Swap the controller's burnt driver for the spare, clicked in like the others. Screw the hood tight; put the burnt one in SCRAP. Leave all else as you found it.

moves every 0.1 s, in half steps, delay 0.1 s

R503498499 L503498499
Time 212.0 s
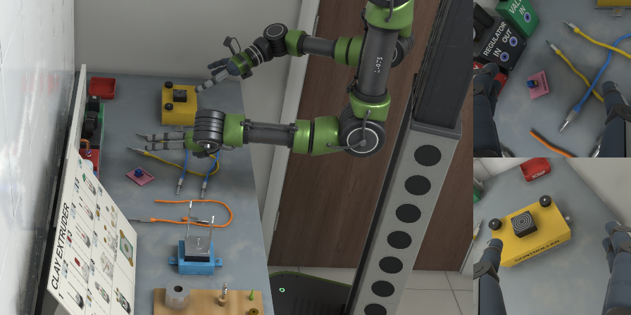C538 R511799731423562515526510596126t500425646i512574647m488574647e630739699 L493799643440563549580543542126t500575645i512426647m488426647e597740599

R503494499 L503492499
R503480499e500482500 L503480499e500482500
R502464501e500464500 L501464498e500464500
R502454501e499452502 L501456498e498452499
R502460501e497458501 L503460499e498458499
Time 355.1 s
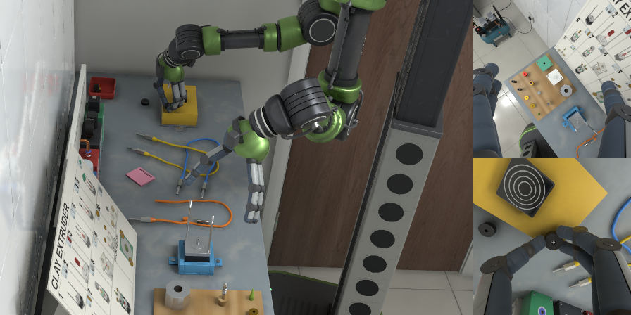C538 R486808707502600495549495413013t500484643i512514645m488515646e578730705 L518733520466583456420500561126t500575645i512426647m488426647e579734601

R505496503504652500500t500534478i500474486m500471484
R505496503503652499500t500536476i500473485m500469483
R504494500503654499500
R504494500503652499500t500532480i500475488m500471485
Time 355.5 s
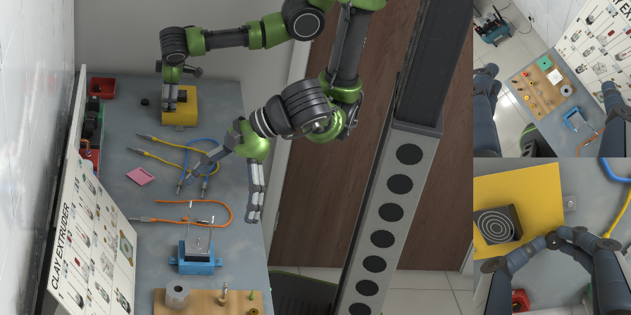C538 R486808707498600496471495405012t500485643i512514645m488515646e566726703 L518733520466583456420500561126t500575645i512426647m488426647e579734601

R504494500501652498500t500536476i500472485m500468482
R504494500501652498500
R504494500499652497500
R503494499499652497500
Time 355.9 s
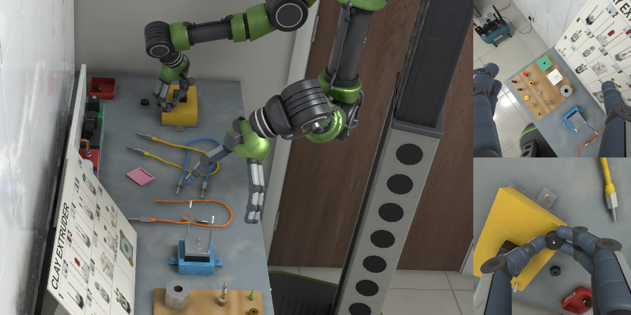C538 R487808706496600498411495455012t500485643i512514645m488515646e555721704 L518733520466583456420500561126t500575645i512426647m488426647e579734601

R503494499499652497500
R503494499499652497500
R503494499498652499500
R503494499498652499500
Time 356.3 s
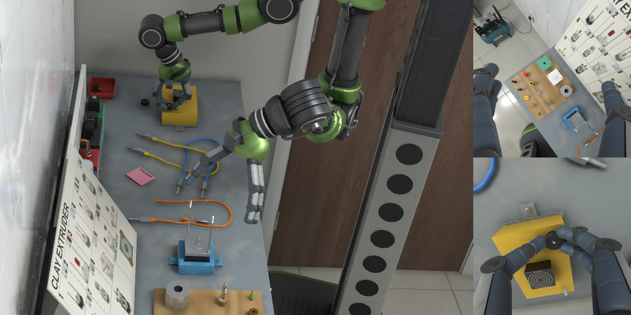C538 R486808706496600502403495523012t500485643i512514645m488515646e552719708 L518733520466583456420500561126t500575645i512426647m488426647e579734601

R500494500498654499500
R500494500497654501500
R500494500497654501500
R500494500496654503500
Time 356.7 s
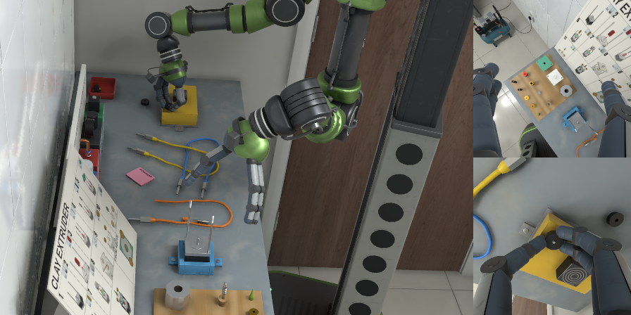C538 R486808705499600505458495591012t500485643i512514645m488515646e560723711 L518733520466583456420500561126t500575645i512426647m488426647e579734601

R501494503496654503500
R501494503496654503500
R501496503496650503500
R503496504496634503500
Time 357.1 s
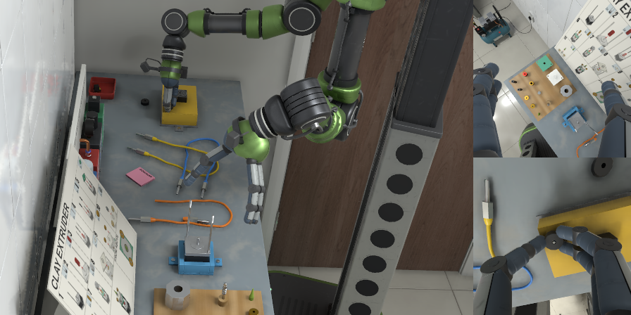C538 R485808706503600505536495593012t500485643i512514645m488515646e573729711 L518733520466583456420500561126t500575645i512426647m488426647e579734601

R503496504496612503500
R504496504498576504500
hold
hold
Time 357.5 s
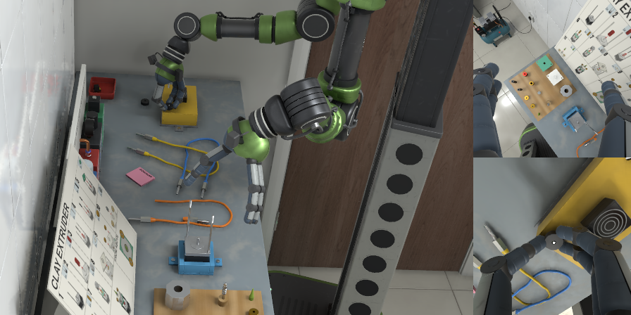C538 R485808706504600503570496571012t500485643i512513645m488515645e580731710 L518733520466583456420500561126t500575645i512426647m488426647e579734601

hold
hold
R505496503499502502500
hold
hold
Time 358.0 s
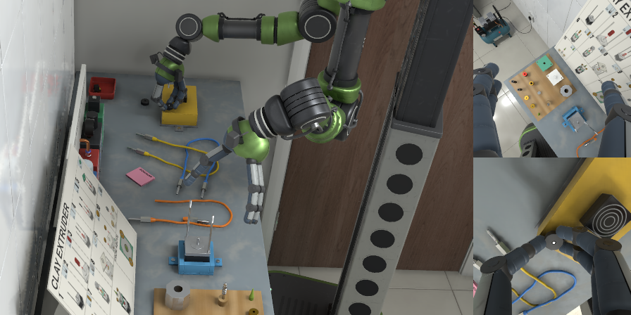C538 R485808706503600503571496570012t500485643i512513645m488515645e580731710 L518733520466583456420500561126t500575645i512426647m488426647e579734601

R506494501499496502500t500530482i500477488m500473486
R506490501499488502500t500512495i500491497m500489496
R504488500499466502500t500499500i500501500m500501500
R505484498501440503500t500499500i500502500m500502500
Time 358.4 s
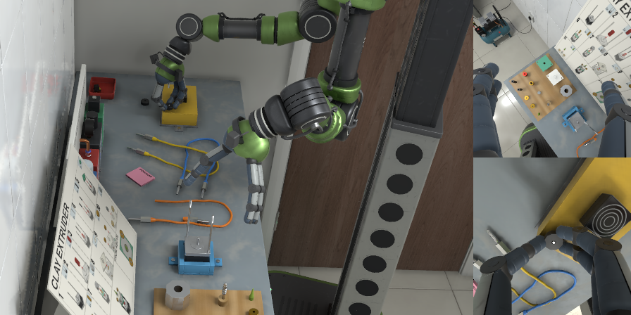C538 R486807706503600502568496574015t500482644i512514645m488515646e580731710 L518733520466583456420500561126t500575645i512426647m488426647e579734601

R505484498502404505500t500498500i500503500m500504500
R505484498503372508500t500499499i500503499m500504500
R505490498502352510500m500503500
R503494499503342508500t500499500i500503500m500503500
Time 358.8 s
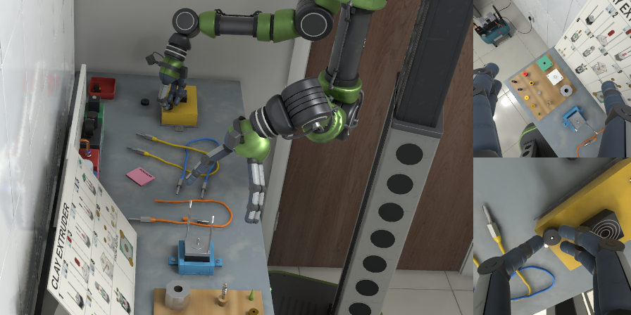C538 R486806706499600505526495596020t500480644i512517645m488519646e574729711 L518732520466583456420500561126t500575645i512426647m488426647e579733601

R503498499503340504500t500498501i500504501m500503500
R504498502504340500500t500497502i500504502m500503501
R504498500506340496500
R506496501507340495500t500498501i500502501m500502501
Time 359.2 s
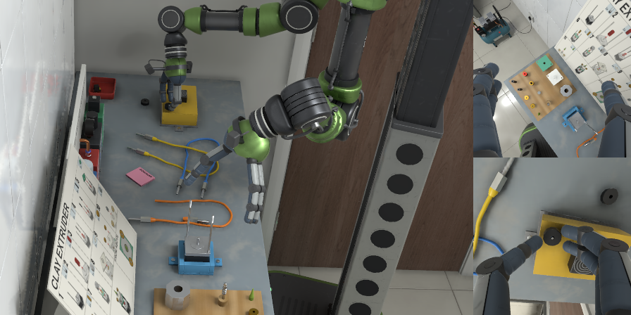C538 R486806706492600503436492577027t500477645i512522646m488522646e563725711 L518733520466583456420500561126t500575645i512426647m488426647e579734601

R506496501507340495500t500498500m500501500
R505496503506340496500t500499500i500501500
R503496504506340496500
R503498504506340496500
